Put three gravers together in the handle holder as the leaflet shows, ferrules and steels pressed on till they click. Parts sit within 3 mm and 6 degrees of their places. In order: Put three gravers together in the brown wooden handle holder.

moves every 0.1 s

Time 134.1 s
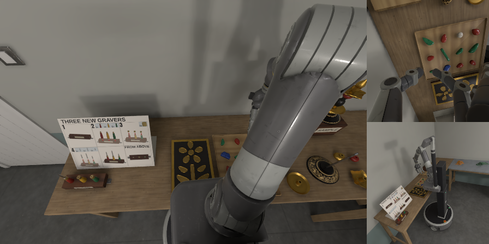C554 R595654366497600491477491403021t500477676i530624657m500521678r470623658e552527301 E494554

R580518521501519499500e540528537
R580519520501518499500e540533535
R580519520501518498500e541538534
R580519520501516498500e543543530
R577520518501512499500e544547526
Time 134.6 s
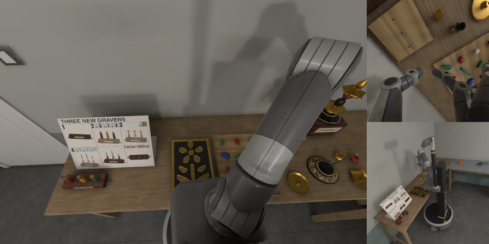C554 R637663377495600492447491416021t500477676i530624657m500521678r470623658e575546320 E494554

R570523516501506499500e544550521
R562527516
R549535513
R536541509
R520535505
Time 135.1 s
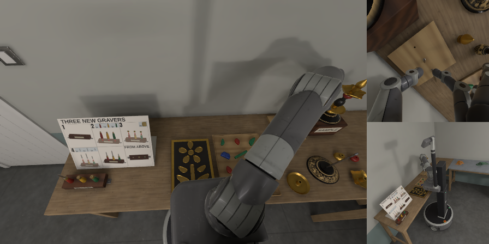C554 R664681384494600492444491418021t500477676i530624657m500521678r470623658e595576329 E494554

R508524502
R502513501
R500506500
hold
hold
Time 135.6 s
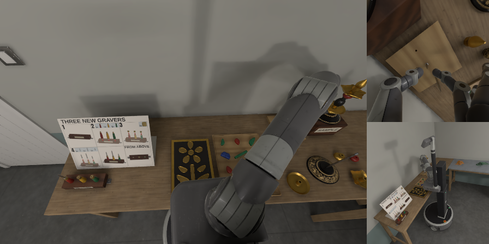C554 R665686384496600493444492417021t500477676i530624657m500521678r470623658e597580330 E494554

hold
hold
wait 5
R500509499
R500519499
R500521500
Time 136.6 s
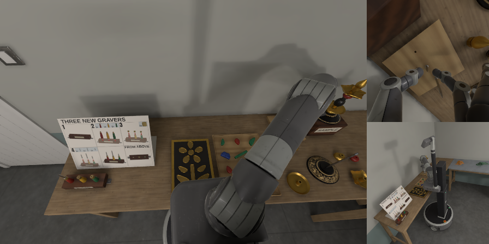C554 R665691384496600493444492417021t500477676i530624657m500521678r470623658e598582331 E494554

R500517500
R500509500
hold
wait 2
Rt500504500m500496500
hold
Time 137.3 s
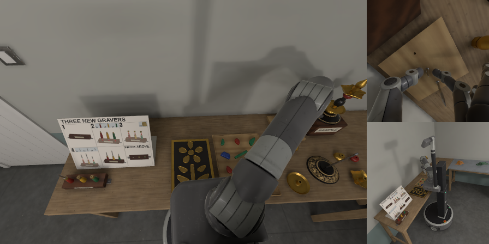C554 R665694384496600493444492417020t500477676i530624657m500521678r470623658e598585332 E494554

Rt500504500m500496500
Rt500504500m500496500
Rt500504500m500496500
Rt500504500m500496500
Rt500504500m500495500
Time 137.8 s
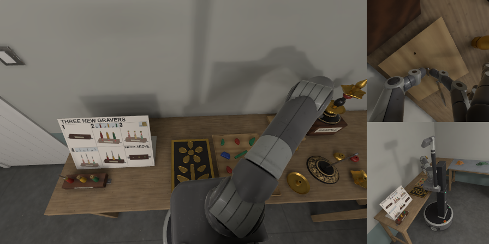C554 R665694384496600493444492417007t500484676i530624657m500514678r470623658e598585332 E494554

Rt500504500m500496500
Rt500504500m500495500
Rt500502499i500499501m500496498r500501499
Rt500507497i500494505m500488495r500498502
Rt500511494i500493506m500481490r500494505
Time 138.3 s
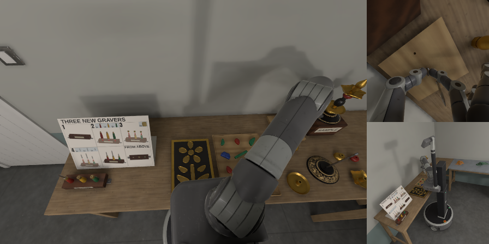C554 R665694384496600493444492417003t500486676i530623658m500512678r470623659e598585332 E494554

R500495500t500512494i500492506m500481491r500491507
R500487500t500513495i500492506m500481491r500490507
R499474500i500492506r500493505
R496461499i500492505e494476493
R487451497t500512495i500492505r500501499e488464490
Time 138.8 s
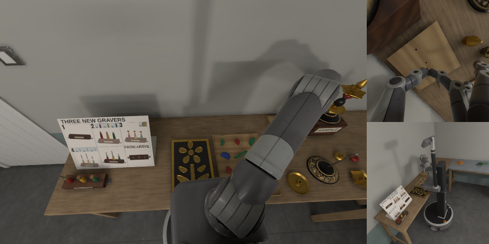C554 R664681384496600494444493417001t500487675i530610668m500511677r470606672e597578330 E494554

R474447493i500492505
R458455490500498501500i500492505r500502498
R446471487499495501500i500492505
R440486485499492500500i500492504
R435494484499487500500
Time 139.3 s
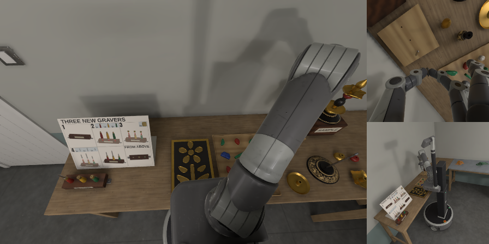C554 R638664377497600494452494412001t500487675i530598675m500511677r470602674e579551322 E494554

R431497483499484501500e466465479
R431498483499482501500i500497501e469469478
R432499483498481501500e469473478
R431499484499480501500e470476478
R431499483499479501500e471479477
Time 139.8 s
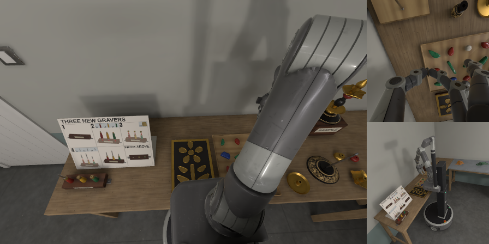C554 R600663368500600493486493401001t500487675i530594676m500511677r470602674e561533309 E494554

R432499482499479501500e473481477
R432499481499478501500e475483476
R432499481499477501500e476486476
R433499480499477500500e477488476
R433499479499477500500
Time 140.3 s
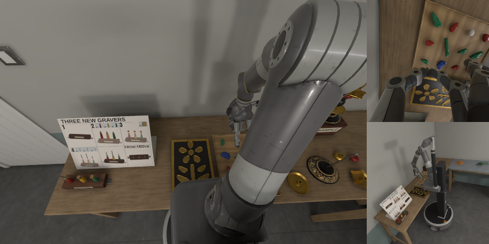C554 R563663357503600493529492405001t500487675i530594676m500511677r470602674e546524295 E494554

R433499478499477501500
R434499477499477501500
R434499477499477501500
R434499476500476501500
R435499476500476501500
